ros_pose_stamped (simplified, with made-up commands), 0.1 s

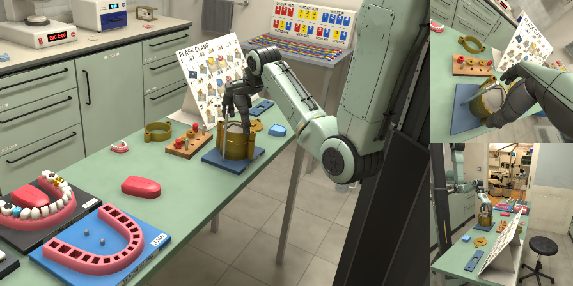R 155 -447 979, -11 -1 -99, 10 -99 0, 105, tips 20 -5 149, 31 119 150, 8 119 150, -13 51 70. Base. Camera 567 557 1489, -28 -83 -48, -95 29 6
pose: {position: {x: 0.1548, y: -0.4465, z: 0.9790}, orientation: {x: 0.997, y: 0.052, z: -0.055, w: 0.003}}
gripper: {position: 0.1053}
thumb: {thumb_x: 0.0200, thumb_y: -0.0052, thumb_z: 0.1485}
index: {index_x: 0.0311, index_y: 0.1194, index_z: 0.1498}
middle: {middle_x: 0.0084, middle_y: 0.1188, middle_z: 0.1497}
ring: {ring_x: -0.0135, ring_y: 0.0505, ring_z: 0.0705}
base: {forward: 0.0000, left: 0.0000, turn_left: 0.000}

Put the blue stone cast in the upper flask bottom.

pose: {position: {x: 0.1554, y: -0.4475, z: 0.9879}, orientation: {x: 0.997, y: 0.052, z: -0.055, w: 0.003}}
gripper: {position: 0.1099}
thumb: {thumb_x: 0.0200, thumb_y: -0.0080, thumb_z: 0.1485}
index: {index_x: 0.0303, index_y: 0.1206, index_z: 0.1499}
middle: {middle_x: 0.0084, middle_y: 0.1199, middle_z: 0.1497}
ring: {ring_x: -0.0135, ring_y: 0.0495, ring_z: 0.0775}
